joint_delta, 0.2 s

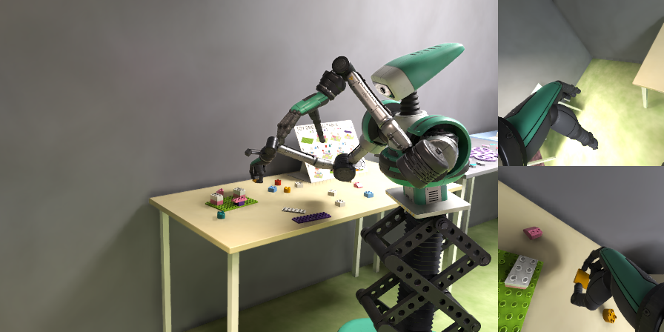R joints 27 36 5 90 0 -91 59, 523 -536 806, 1 -3 -100, 34 -94 3, 16, tips 17 25 107, 17 67 108, 6 45 63, -10 42 56, -22 41 51. L joints 98 60 -45 110 76 -105 41, 488 263 1164, 0 0 -100, -100 0 0, 96, tips 15 12 123, 21 -106 124, 4 -106 125, -13 -107 122, -28 -104 102. Torso joints 203. Base. Camera 767 1595 1428, -9 -96 -25, -100 9 2

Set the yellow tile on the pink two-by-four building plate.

R525479440532500473501485t500513494i502486494m500500500r500501499l500500500 L500500500500500501500500 B500500500
